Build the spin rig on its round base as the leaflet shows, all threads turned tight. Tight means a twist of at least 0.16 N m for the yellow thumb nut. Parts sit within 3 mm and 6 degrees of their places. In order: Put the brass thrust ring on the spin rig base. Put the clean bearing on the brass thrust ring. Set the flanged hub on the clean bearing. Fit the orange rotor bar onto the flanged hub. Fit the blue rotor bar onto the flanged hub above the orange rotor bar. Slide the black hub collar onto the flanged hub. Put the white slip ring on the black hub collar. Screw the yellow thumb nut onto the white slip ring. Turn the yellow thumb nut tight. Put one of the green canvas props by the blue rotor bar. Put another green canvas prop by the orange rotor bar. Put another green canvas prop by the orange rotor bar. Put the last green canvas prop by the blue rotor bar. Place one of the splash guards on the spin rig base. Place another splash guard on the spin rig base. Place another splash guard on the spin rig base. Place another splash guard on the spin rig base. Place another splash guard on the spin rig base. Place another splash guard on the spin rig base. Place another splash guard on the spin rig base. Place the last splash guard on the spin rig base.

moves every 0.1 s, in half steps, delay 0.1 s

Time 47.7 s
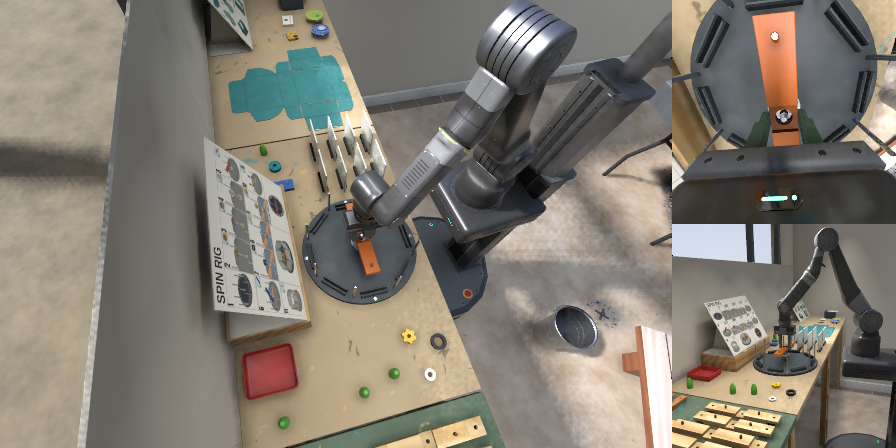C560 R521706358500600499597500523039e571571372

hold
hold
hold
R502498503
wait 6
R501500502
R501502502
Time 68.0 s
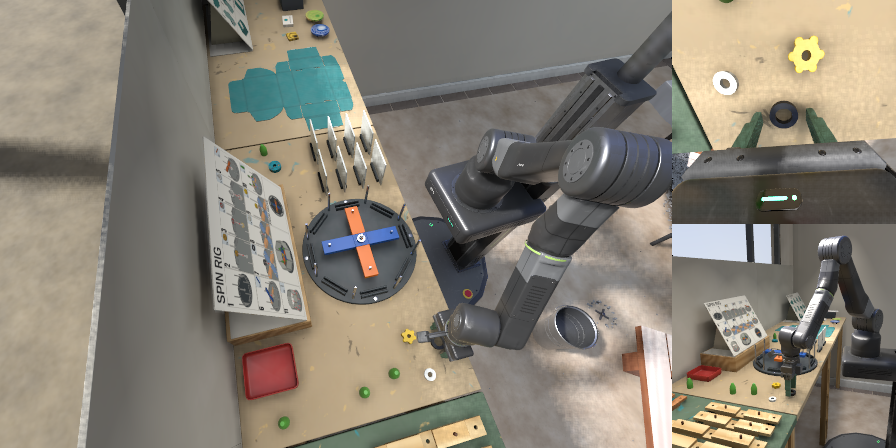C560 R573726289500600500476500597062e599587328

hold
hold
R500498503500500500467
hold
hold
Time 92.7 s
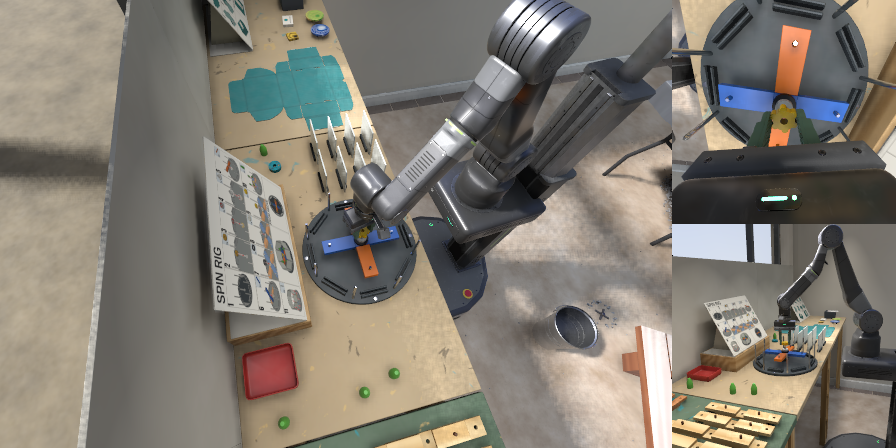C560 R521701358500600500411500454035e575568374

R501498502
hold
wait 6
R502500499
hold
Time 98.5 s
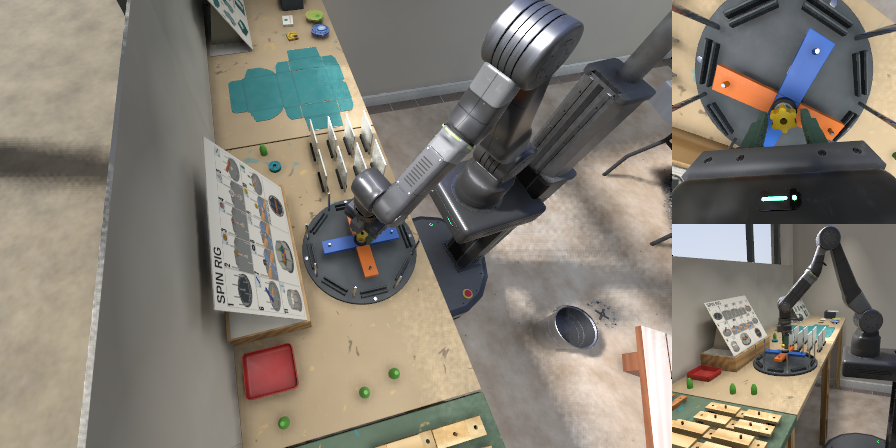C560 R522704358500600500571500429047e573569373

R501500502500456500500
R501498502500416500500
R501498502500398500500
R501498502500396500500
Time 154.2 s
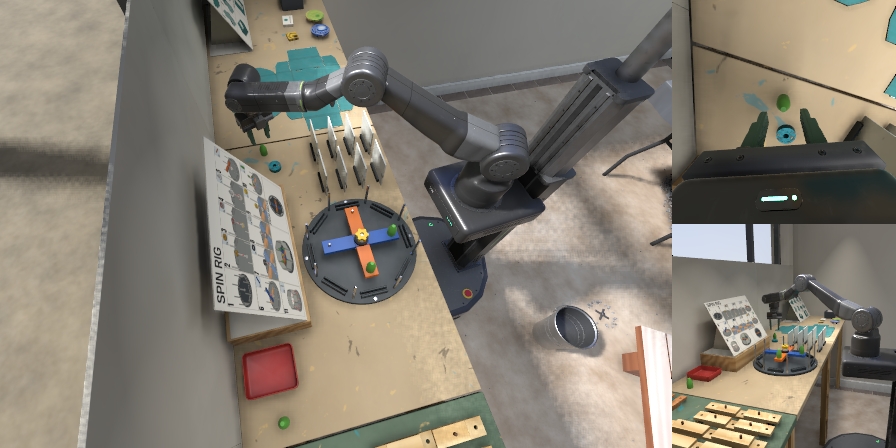C560 R437709453500600500581500559045e519621421

hold
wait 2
R503496498
R505496496
hold
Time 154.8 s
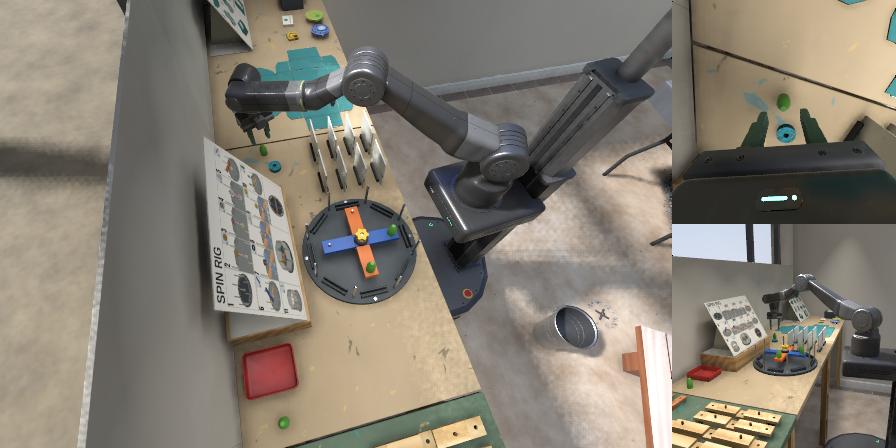C560 R438709453500600499581500559045e520621421

hold
hold
R502498499
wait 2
R502518499
R500538500
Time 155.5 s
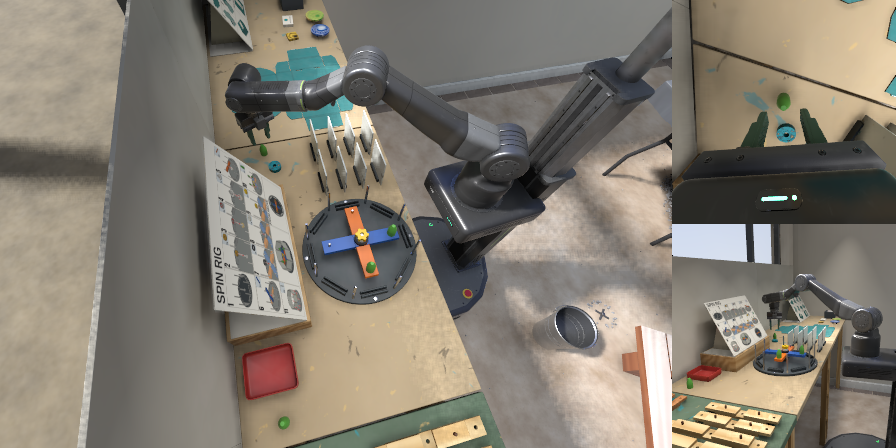C560 R438709453500600499581500559045e519622421

R500546500
R502542499
R503542498
R502540499
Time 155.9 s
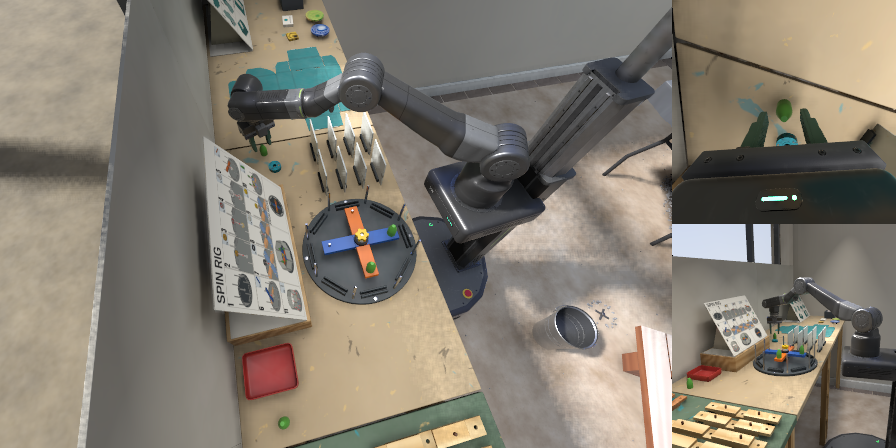C560 R437720453500600499581500559045e517627421

R502530499
R502514499
hold
hold
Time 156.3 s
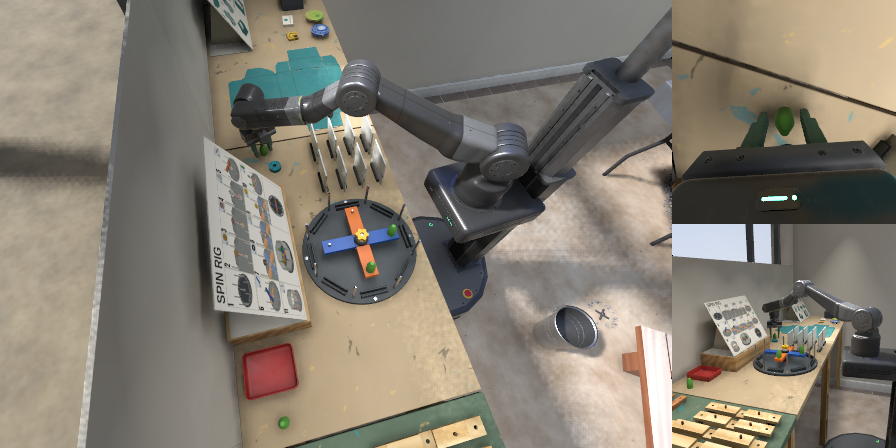C560 R437726453500600499581500559045e516630421

R503498500500500500467
hold
hold
R503498498
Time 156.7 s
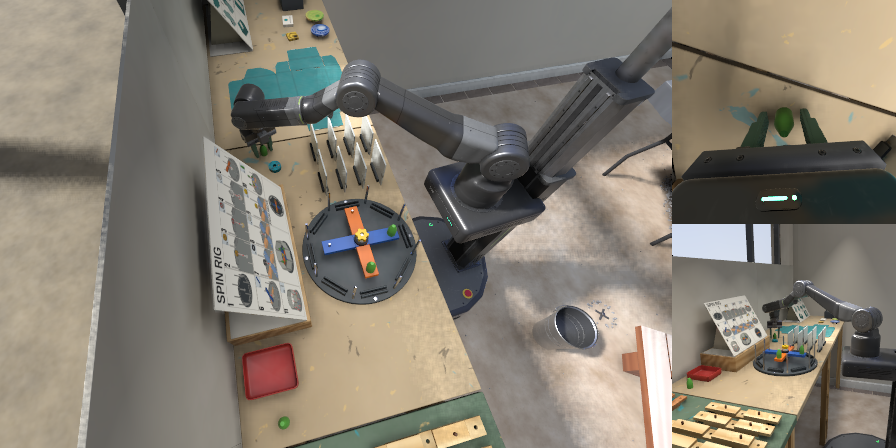C560 R437726453500600499581500559031e516630421

hold
hold
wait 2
R506482495
R513464488
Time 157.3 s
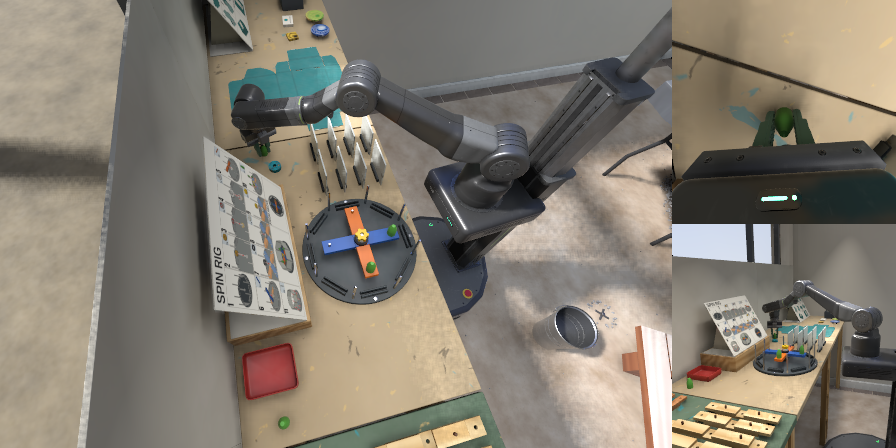C560 R438725453500600499581500559025e517628421

R531452471
R551450454
R562450443
R569452438
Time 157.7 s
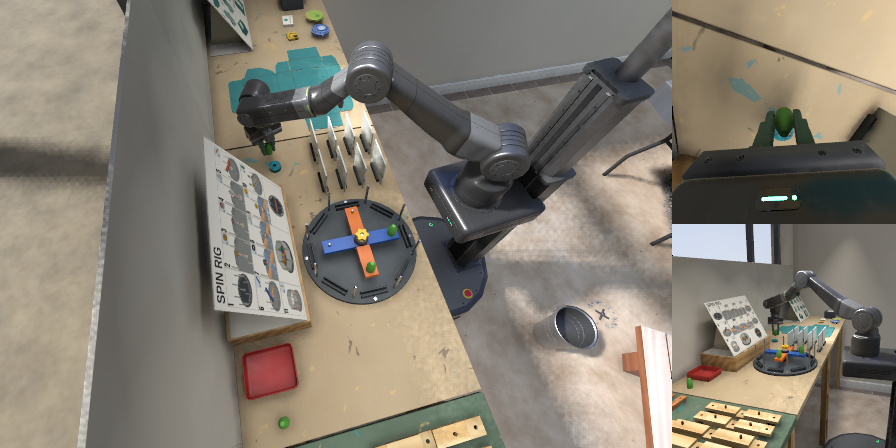C560 R447714444500600500581501559025e524611416

R572456433
R574458432
R574462432
R572462433
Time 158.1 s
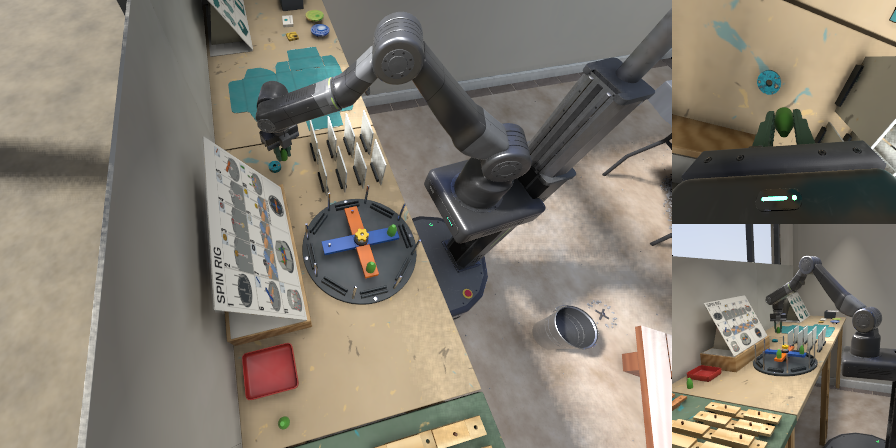C560 R463705429500600500581500559025e536593408

R572464433
R574464432
R575466431
R575466431
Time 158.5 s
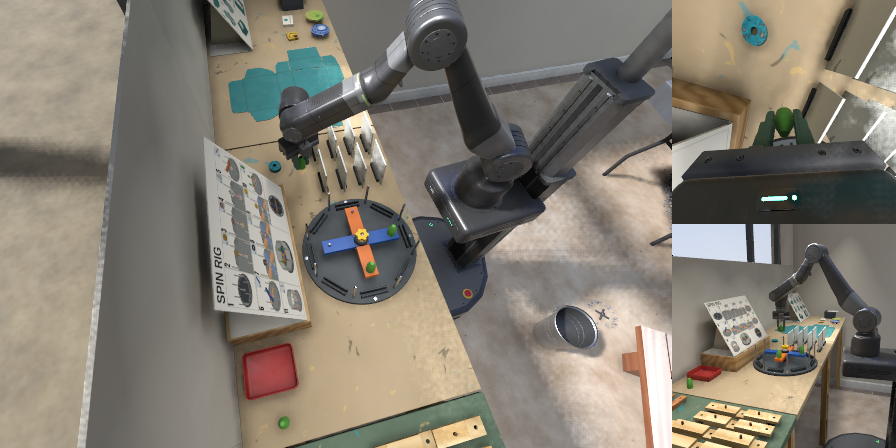C560 R479698414500600500581500559025e549580400

R574470432
R574472432
R575474431
R577478429
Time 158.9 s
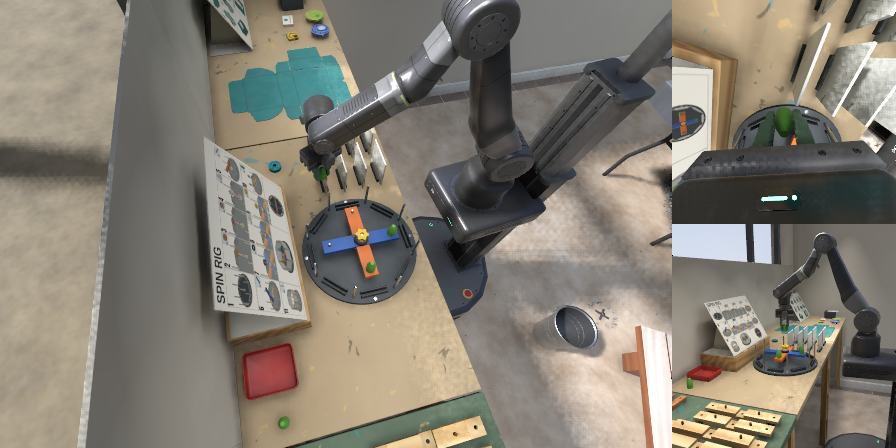C560 R496692399500600500581500559025e564570393

R577486429
R574494432
R563508445
R550520457
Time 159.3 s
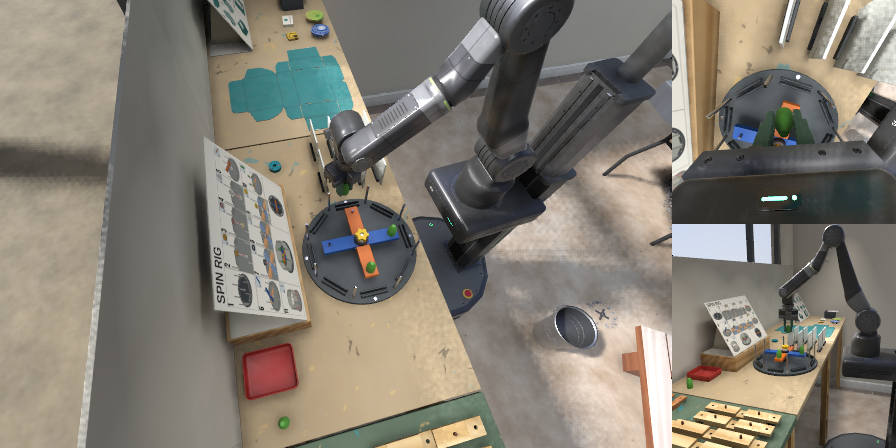C560 R512691385500600500581500559025e575565388

R530528473
R513528488
R505518496
hold
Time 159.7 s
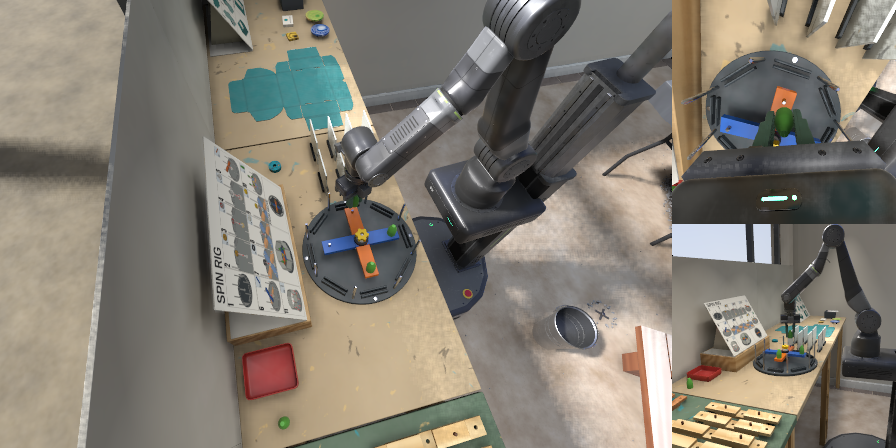C560 R516696381500600500581500559025e574566385

hold
hold
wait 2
R500500503
hold
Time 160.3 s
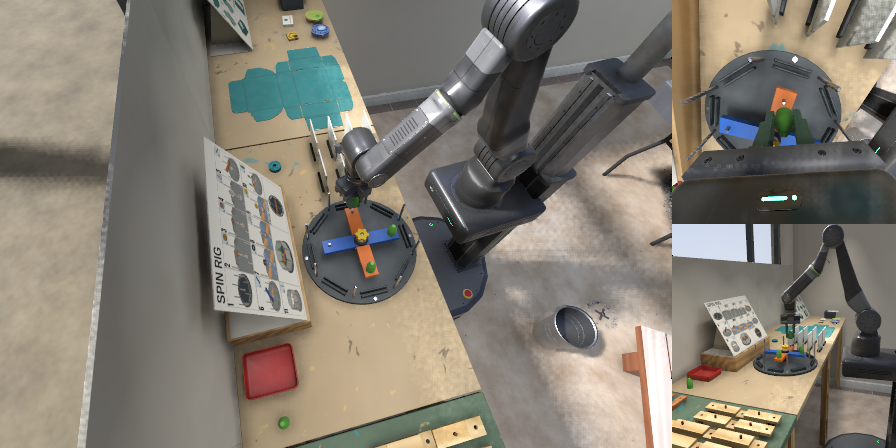C560 R516697381500600499581500559025e574566385

hold
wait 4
R502514503
R501530504
R501538502
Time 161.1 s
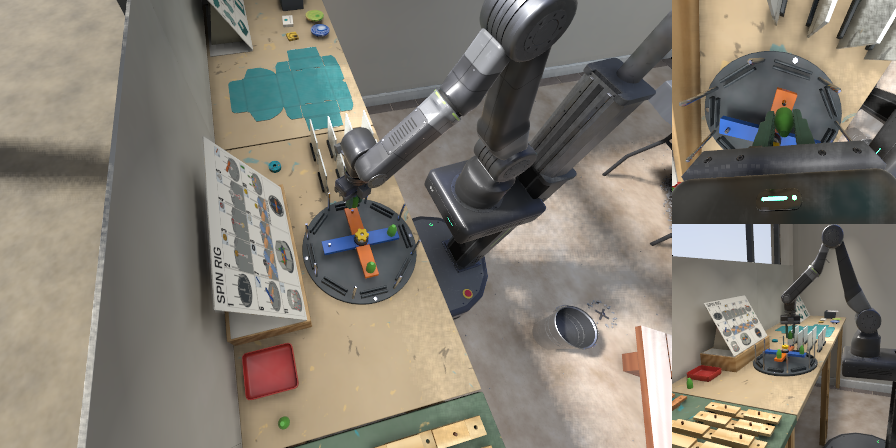C560 R516699381500600499581500559025e571567385

R503536500
R503526500
R501516502
R500512500
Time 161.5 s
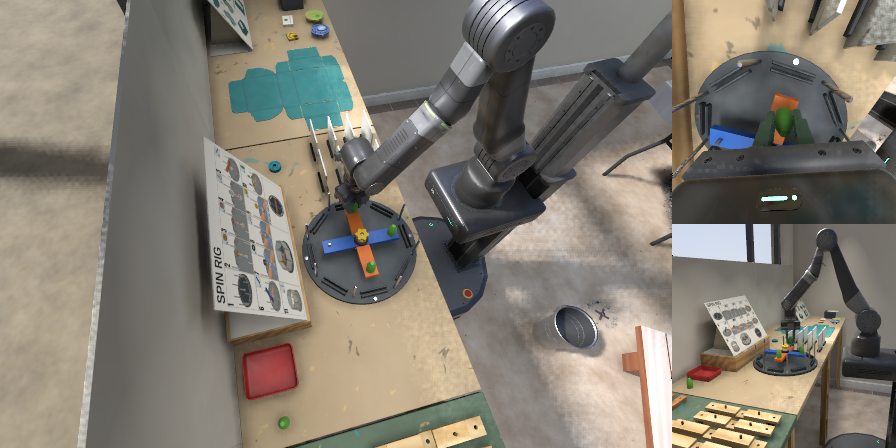C560 R516706382500600500581500559025e566570383

R503512500
R503510500
R503508500
R503506500
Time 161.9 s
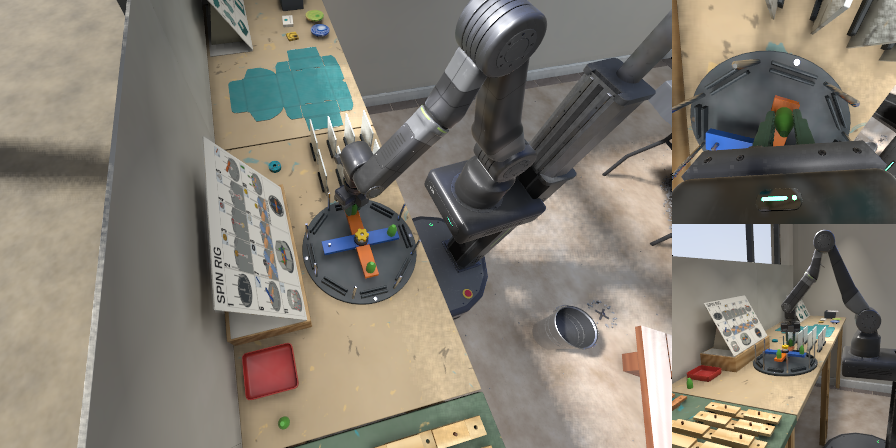C560 R516709382500600500581500559025e564572382

R503504500
hold
hold
hold
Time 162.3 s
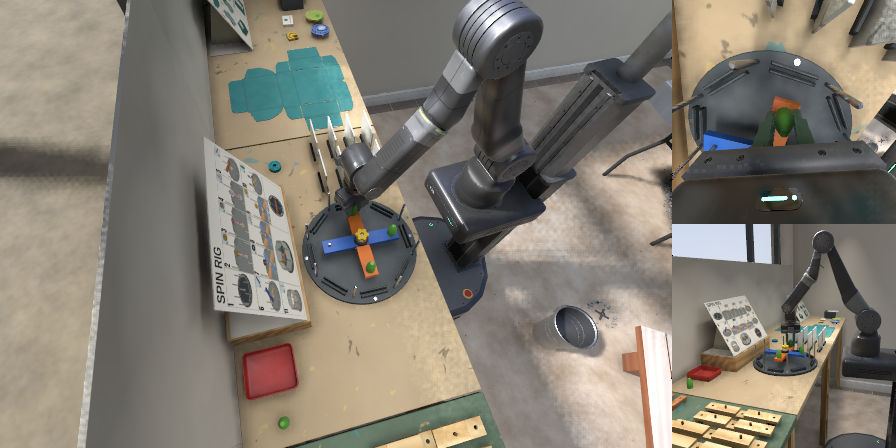C560 R516710382500600499581500559025e564572382

R502500499500500500517
hold
hold
hold
hold
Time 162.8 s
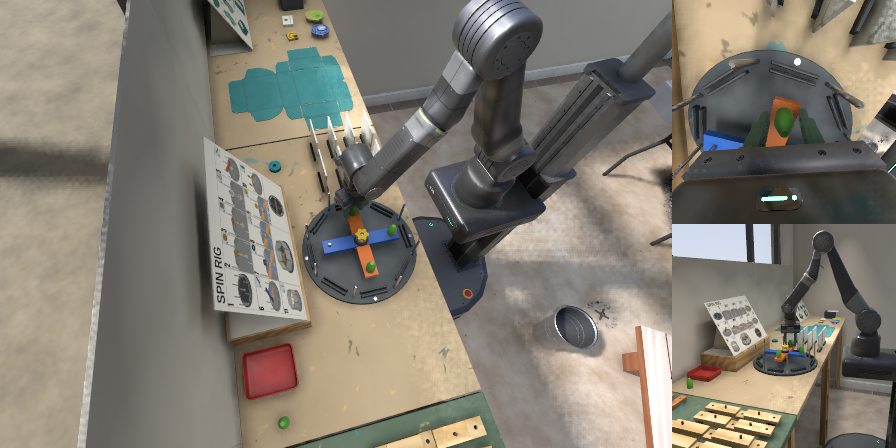C560 R516710381500600499581500559042e563572382

hold
R503480500500500500504
R502460499501498502500
R498438487501494502500
R491426472501490502500
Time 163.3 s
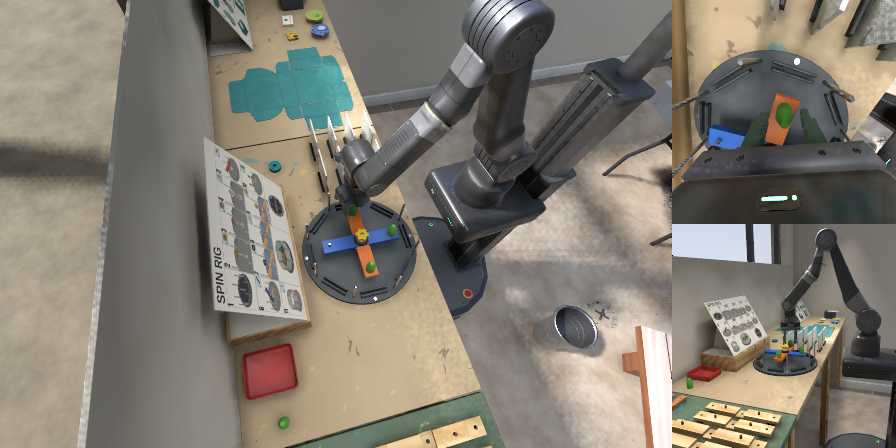C560 R516702380500600500580500560046e570568383

R483430448505482504500
R476442428506474505500
R472458416508468507500
R471472412506466508500
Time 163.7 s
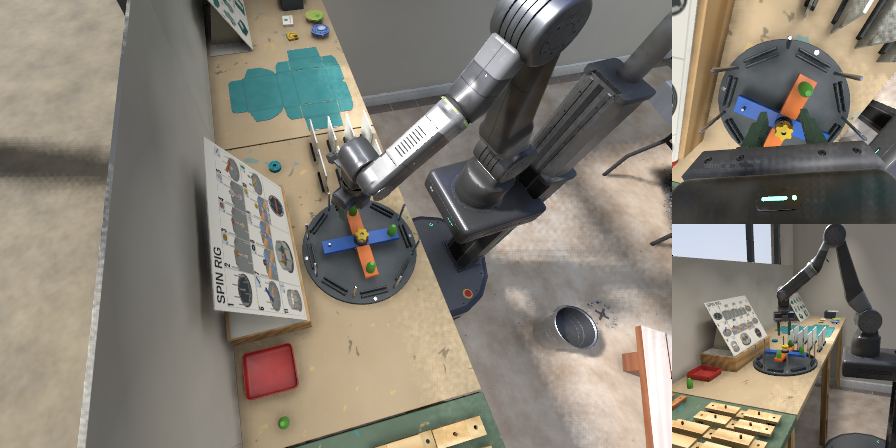C560 R510689365495600504567500574046e577566380

R470484407506466508500
R468492409506468508500
R468498409504468509500
R468500409503466510500
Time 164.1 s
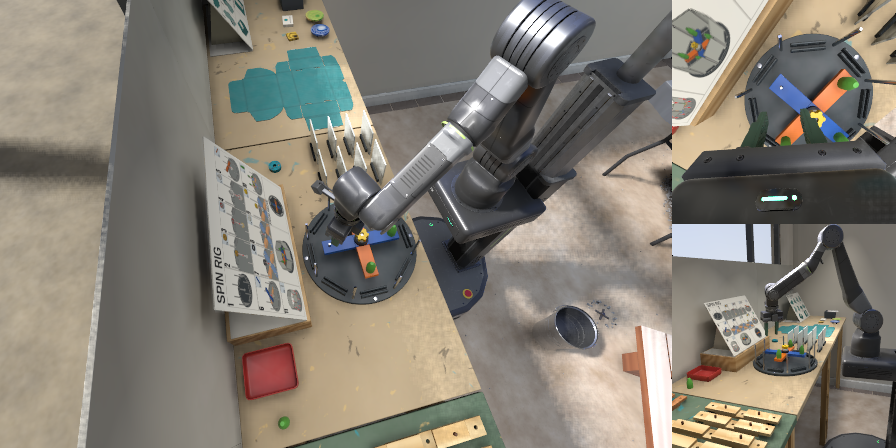C560 R503687344488599507546499589046e575569369

R470504407503466510500
R470508407503466510500
R468510409501466512500
R468510409501466512500
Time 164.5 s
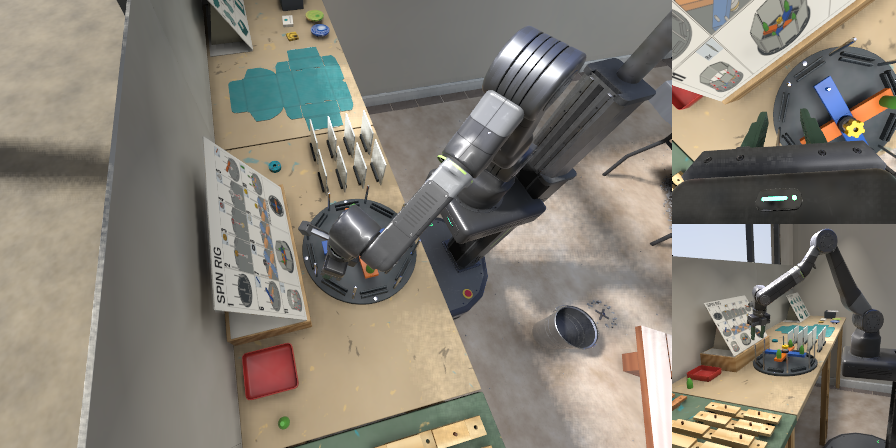C560 R496688323478597505521500598046e572576358

R470512407500466513500
R470514407498468511500
R470514407498468511500
R469514406498466511500
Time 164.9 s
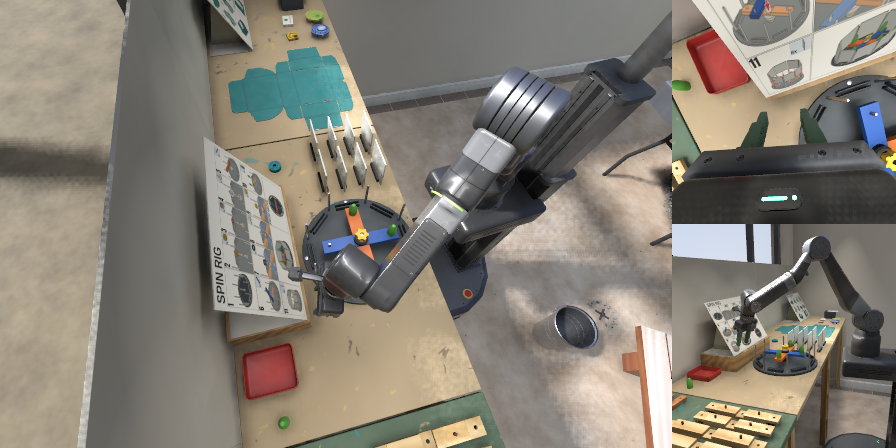C560 R489692302470595499495500600046e568584347

R470516407498466511500
R470516407497466512500
R470516407496466511500
R470516407496466511500
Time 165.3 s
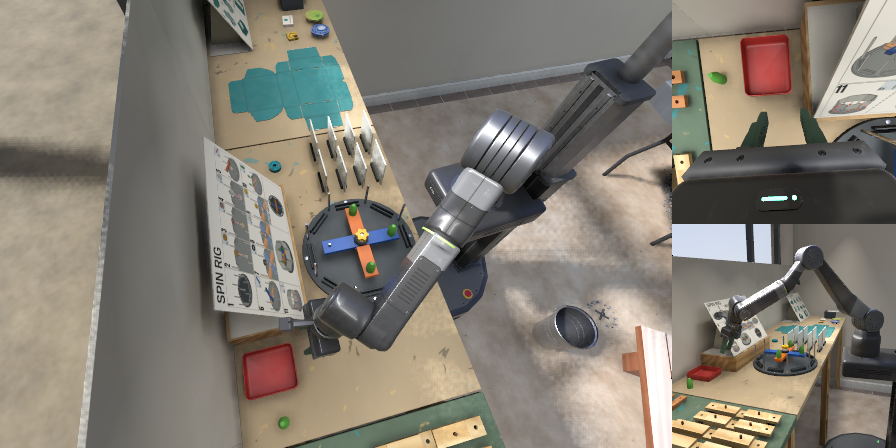C560 R483696280464592489469499595046e565594337

R469518406494466512500
R470520405493466510500
R472522406494468509500
R472524410493468508500
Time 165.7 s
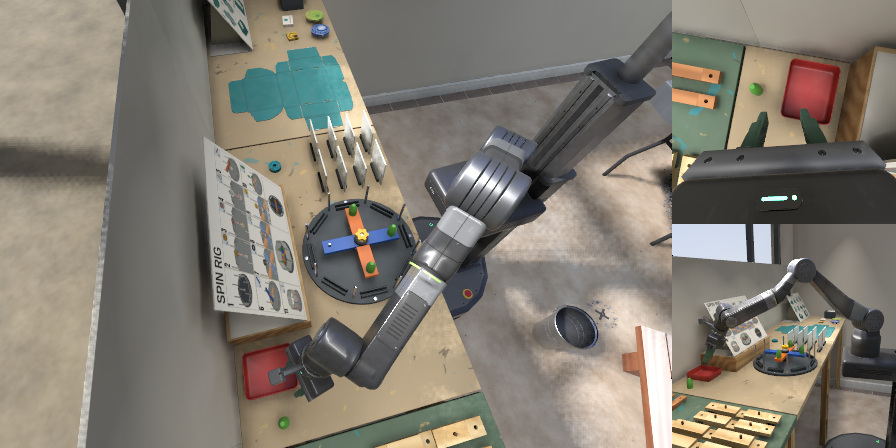C560 R476701258461589476446499584046e561608328

R477524422493472508500
R481522439493478508500
R489522458494484505500
R493520478497490502500
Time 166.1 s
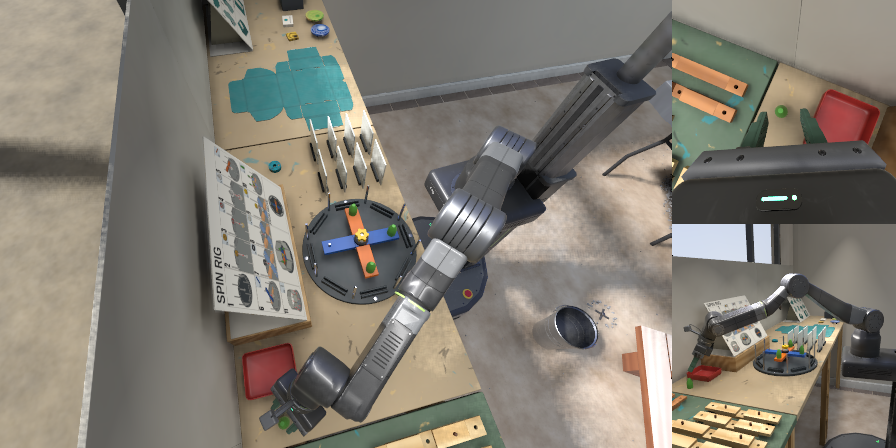C560 R472707243462586466432500573046e557622322

R497510492498496501500
hold
hold
hold
hold
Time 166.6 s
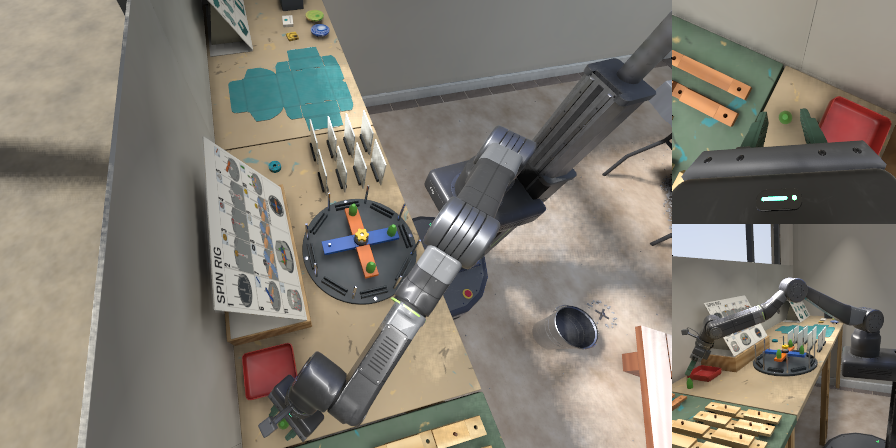C560 R471708242463586464431500572046e557624321

hold
R501498504
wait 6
R501516502
R501536502
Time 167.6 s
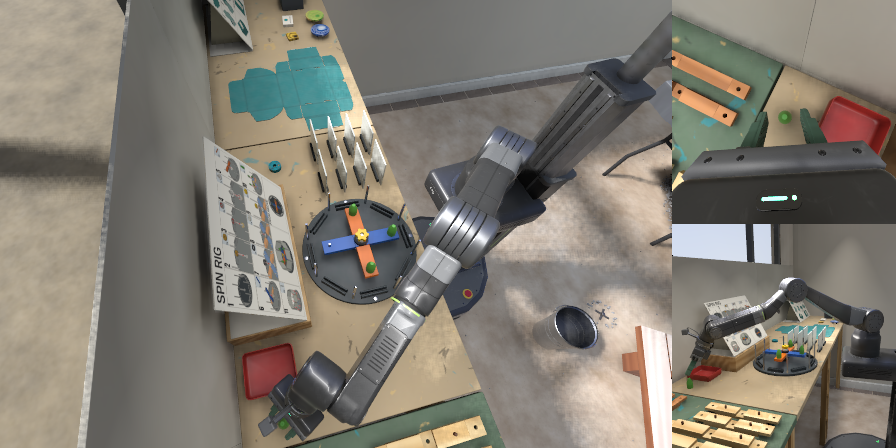C560 R471710242463586464431500572046e557624321

R501546502
R501542502
R502542503
R501540502
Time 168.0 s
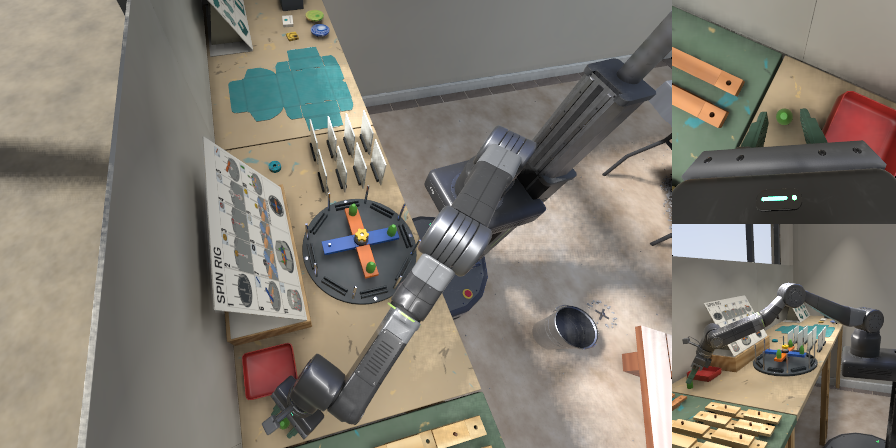C560 R471720242463586465431500572046e555630319

R501530502
R500512503
R501502504
hold
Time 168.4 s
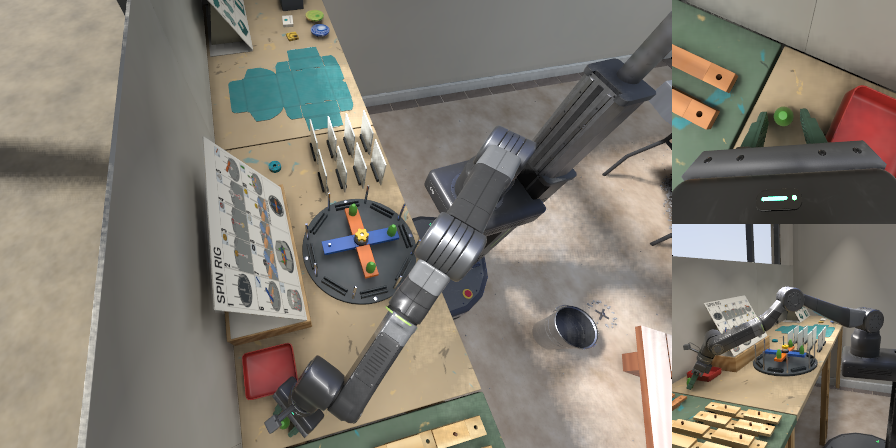C560 R471725242463586464431500572046e555633318

hold
R501498502500500500467
hold
hold
hold
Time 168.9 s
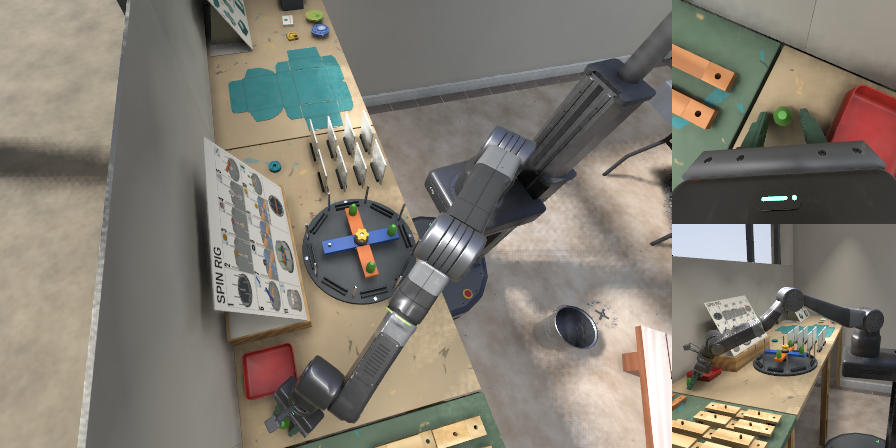C560 R471725242463586465431500572046e555633318

hold
hold
hold
hold
R502476503
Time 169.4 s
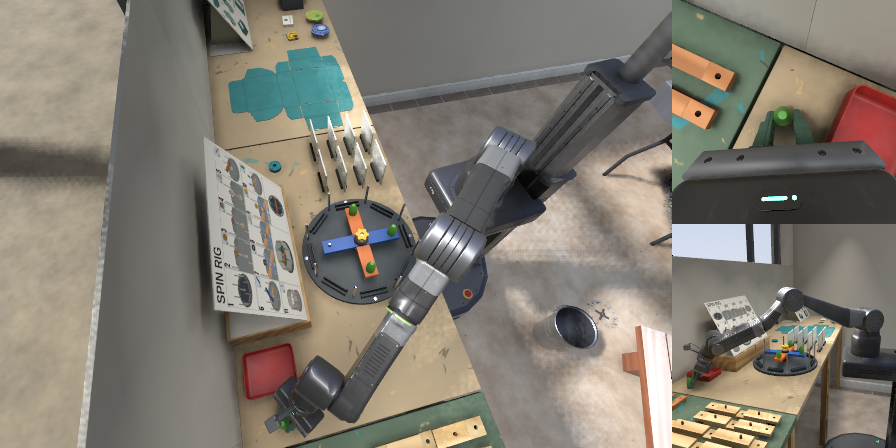C560 R471725242463586465431500572025e555633318

R502452506
R505428514500498500500
R508414524500496500500
R511406542500494500500
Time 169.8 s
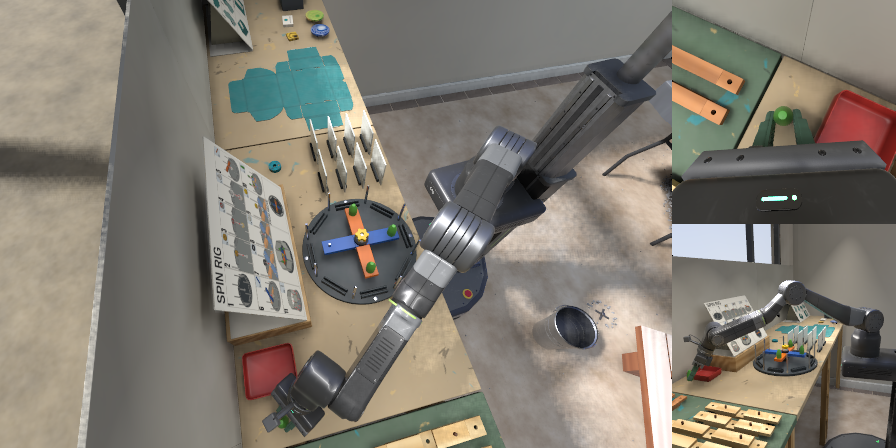C560 R472711245463586464430500571025e557622322

R515412559500494500500
R518424577500490500500
R524440588500488500500
R526454598500488497500
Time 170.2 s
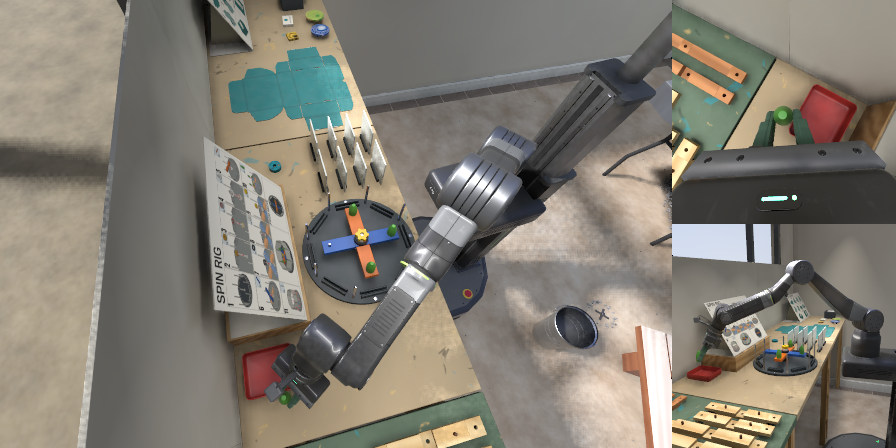C560 R476694260465585461425500566024e560601334

R527466602500486497500
R526476604500486500500
R527484605502486499500
R528490607502486499500
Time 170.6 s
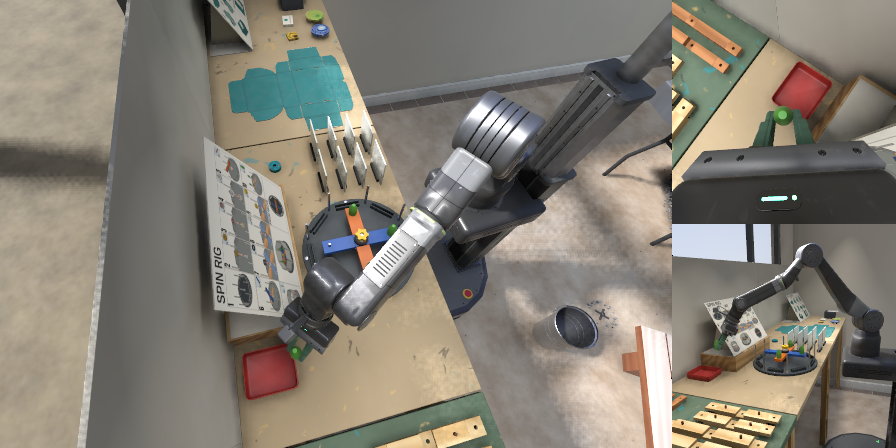C560 R481689283470585457418500558024e564586349

R529494608500486500500
R528498607500486500500
R528502607502486499500
R528504607502486499500
